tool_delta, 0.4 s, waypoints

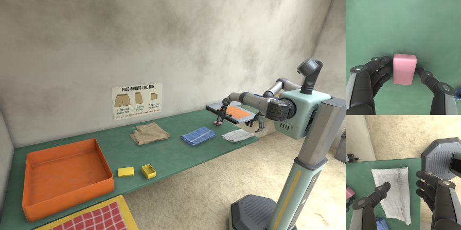R 774 737 1443, -9 98 15, 52 18 -84, 57, tips 0 -38 145, 23 37 147, 0 37 147, -23 36 147. L 510 808 1655, -14 99 7, -46 0 -89, 59, tips 0 40 145, 23 -38 146, 0 -37 147, -23 -37 147. Base. Camera 830, 3 42 91, 100 -7 0

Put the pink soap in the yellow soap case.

R500500500500500500501t500500500i500500500m500501500r500500500 L499501501501499500482t500491500i500508500m500509500r500509500 B500500500
